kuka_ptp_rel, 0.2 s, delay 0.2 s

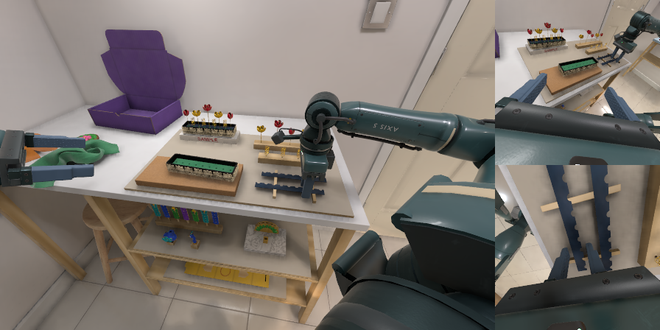R joints 101 91 -97 125 -88 94 -12, 320 -392 826, -1 -1 -100, 71 -70 -1, 32. L joints 57 20 -25 85 -86 82 -41, 538 28 972, 7 -92 -38, -100 -7 0, 110. Torso joints 242. Base. Head -35 37. Camera 100 -50 1184, 65 -46 -60, -58 -82 0

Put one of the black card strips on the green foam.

R: PTP_REL {A1 -0.03, A2 0.38, A3 0.02, A4 0.04, A5 0.10, A6 -0.42, A7 -0.33}
R: GRIP(17.1)
